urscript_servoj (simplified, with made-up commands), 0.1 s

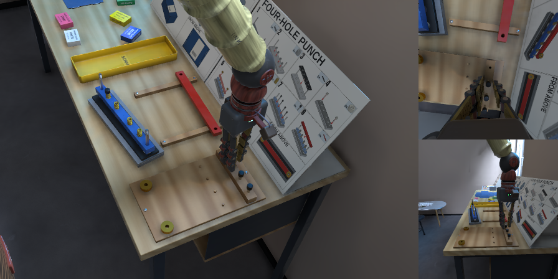R joints -7 57 31 58 0 34 -89, 711 84 54, 0 0 -100, 99 10 0, 23. Torso joints 404. Camera 264 -408 869, 39 52 -76, 85 -51 9
servoj([-0.1226, 0.9987, 0.5382, 1.0041, -0.0050, 0.5979, -1.5484])
rq_move(210)
set_torso([0.404])

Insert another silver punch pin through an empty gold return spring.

rq_move(243)
